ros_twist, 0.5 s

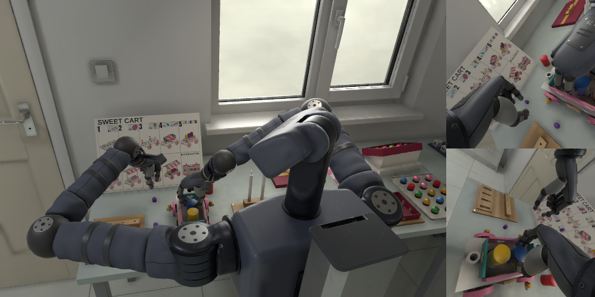R 455 149 110, 3 2 -100, 60 80 3, 30, tips 15 23 124, 24 68 125, 6 69 125, -10 43 56, -22 41 51. L 541 260 162, 0 0 -100, -82 57 0, 11, tips 15 -28 124, 16 -66 125, 6 -43 74, -10 -41 66, -21 -39 60. Base. Camera -391 323 868, 81 -27 -53, -30 -95 2

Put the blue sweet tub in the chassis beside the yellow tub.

right_twist: {linear: {x: 0.000, y: 0.000, z: -0.002}, angular: {x: 0.00, y: 0.00, z: 0.00}}
right_gripper: {position: 0.016}
right_thumb: {thumb_x: -0.001, thumb_y: -0.018, thumb_z: 0.004}
right_index: {index_x: 0.001, index_y: 0.011, index_z: 0.003}
right_middle: {middle_x: 0.000, middle_y: 0.010, middle_z: 0.003}
right_ring: {ring_x: 0.000, ring_y: 0.000, ring_z: 0.000}
right_little: {little_x: 0.000, little_y: 0.000, little_z: 0.000}
left_twist: {linear: {x: 0.000, y: 0.000, z: 0.000}, angular: {x: 0.00, y: 0.00, z: 0.00}}
left_gripper: {position: 0.030}
left_thumb: {thumb_x: 0.000, thumb_y: 0.030, thumb_z: 0.000}
left_index: {index_x: 0.000, index_y: -0.031, index_z: 0.000}
left_middle: {middle_x: 0.000, middle_y: 0.000, middle_z: 0.000}
left_ring: {ring_x: 0.000, ring_y: 0.000, ring_z: 0.000}
left_little: {little_x: 0.000, little_y: 0.000, little_z: 0.000}
cmd_vel: {linear: {x: 0.000, y: 0.000}, angular: {z: 0.000}}
